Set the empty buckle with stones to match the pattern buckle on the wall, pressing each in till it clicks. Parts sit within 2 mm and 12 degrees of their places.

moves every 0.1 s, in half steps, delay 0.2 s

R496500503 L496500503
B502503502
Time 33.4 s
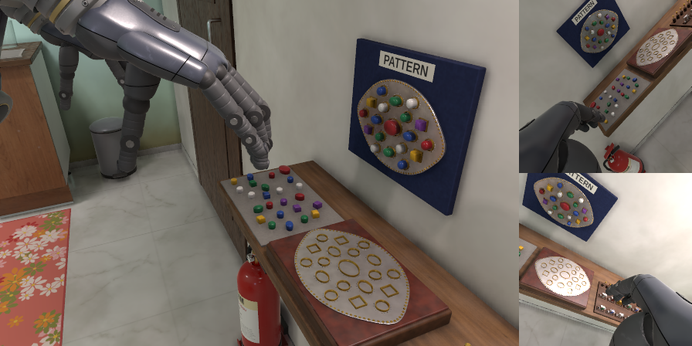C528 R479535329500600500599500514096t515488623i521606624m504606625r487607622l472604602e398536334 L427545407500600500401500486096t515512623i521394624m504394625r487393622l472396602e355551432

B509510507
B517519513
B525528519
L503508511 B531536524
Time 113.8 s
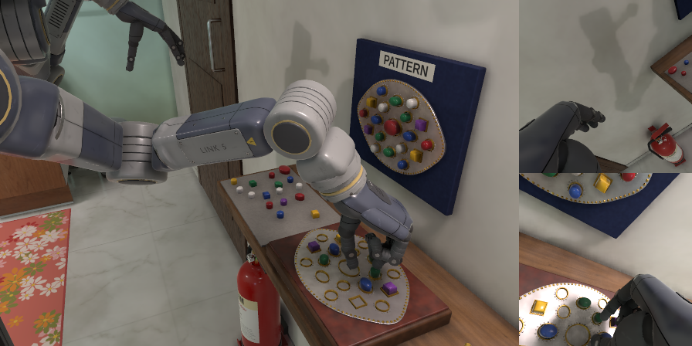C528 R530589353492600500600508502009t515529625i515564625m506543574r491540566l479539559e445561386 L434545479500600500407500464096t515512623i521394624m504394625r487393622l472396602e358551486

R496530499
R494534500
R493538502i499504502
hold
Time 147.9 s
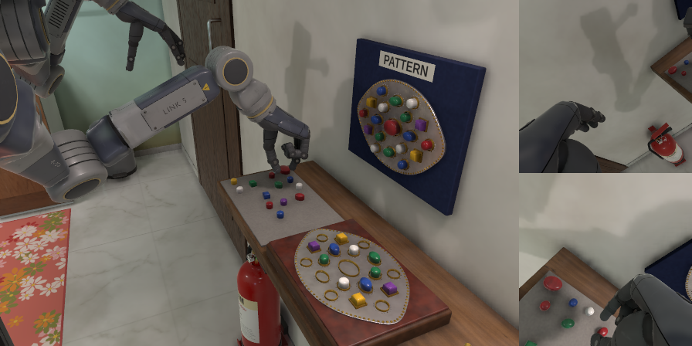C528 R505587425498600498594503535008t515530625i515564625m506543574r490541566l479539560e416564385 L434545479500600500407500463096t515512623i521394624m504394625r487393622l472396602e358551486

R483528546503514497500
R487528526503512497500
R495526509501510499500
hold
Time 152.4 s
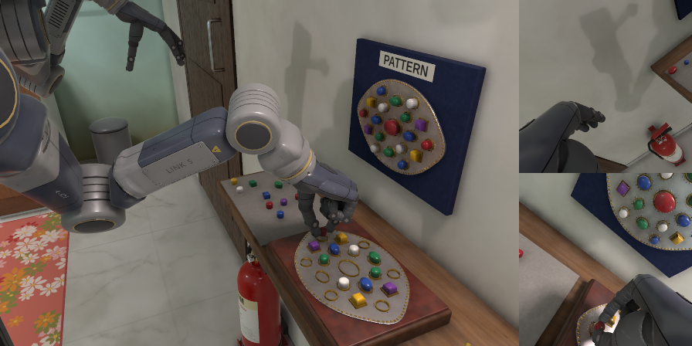C528 R518590375500600500593500536002t515535625i516559626m507545565r490541558l478541552e427575376 L434545479500600500407500463096t515512623i521394624m504394625r487393622l472396602e358551486

Rt500502499i500498499
Rt500499500i500501500r500499500
Rt500498500i500502500r500499500
Rt500497500i499503500
Rt500496500i499504500
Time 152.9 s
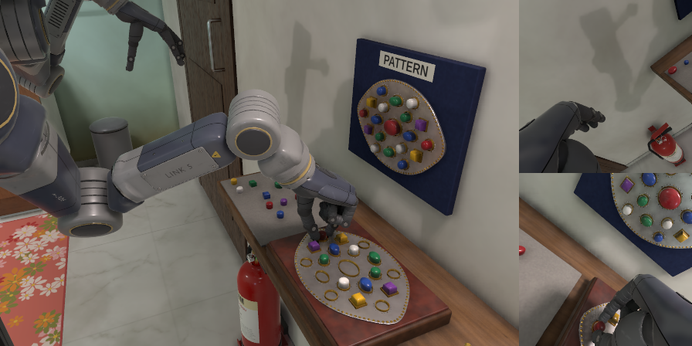C528 R518592375500600500593500537003t515534625i516560626m507545565r490541558l478541552e427576375 L434545479500600500407500464096t515512623i521394624m504394625r487393622l472396602e358551486

Rt500496500m500500501r500500501l500500501
Ri500501500m500499505r500499503l500499504
Rt500499500m500500504r500499506l500499503
Rm499501504l500500503
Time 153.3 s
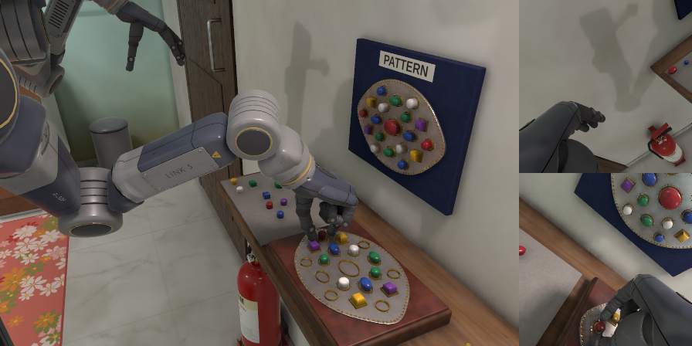C528 R518592375500600500593500537010t515530625i515564626m507545565r490541558l478541553e427576375 L434545479500600500407500463096t515512623i521394624m504394625r487393622l472396602e358551486

Rm499501503r500500504l500500502
hold
Rm500500502r500500502l500500502
R497498500m500500502
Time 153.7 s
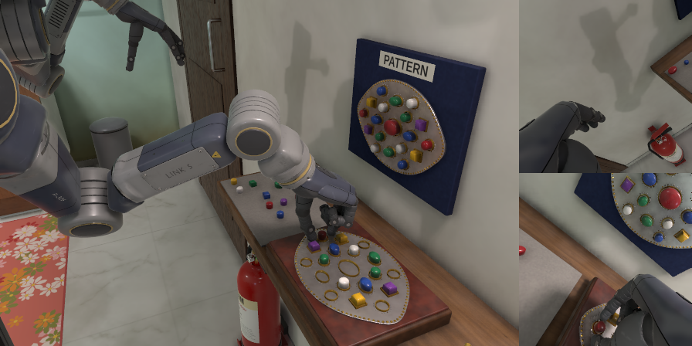C528 R518592375500600500593500537010t515529625i515564626m506545571r490540564l478540557e427576375 L434545479500600500407500463096t515512623i521394624m504394625r487393622l472396602e358551486

R497488500
R497478500l501499501
R489478498497500506500m500499501l501499501
R480484493495500512500
R481492494495500512500m500499501
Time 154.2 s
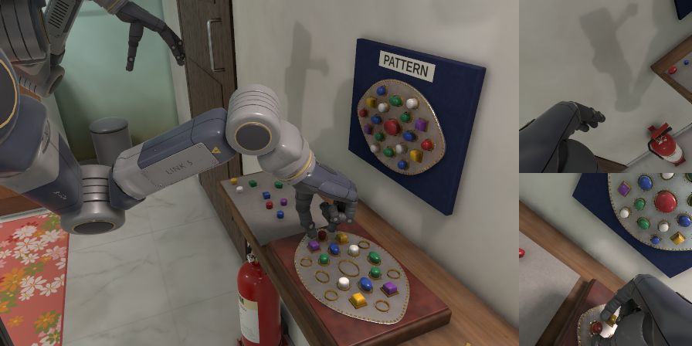C528 R518591375500600500593500537010t515529625i515564626m506545573r490540566l478540558e428575376 L434545479500600500407500463096t515512623i521394624m504394625r487393622l472396602e358551486

R487498496496500507500
R493504499m500500501
R496508502499500501500
R497514503
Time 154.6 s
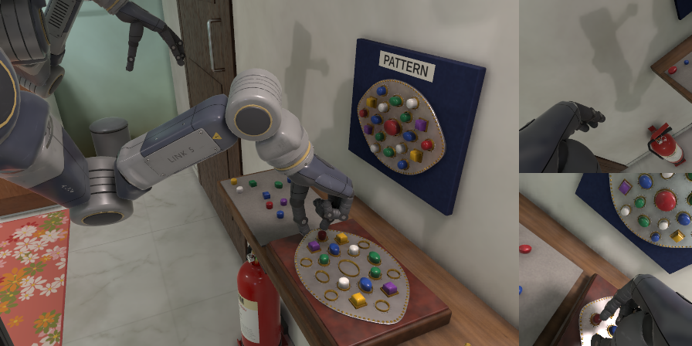C528 R515588373493600497593508537009t515529625i515564626m506544574r490540566l479539559e430573378 L434545479500600500407500463096t515512623i521394624m504394625r487393622l472396602e358551486

R497518500
R496526499e496504496
R496532499
R496536499i500503501
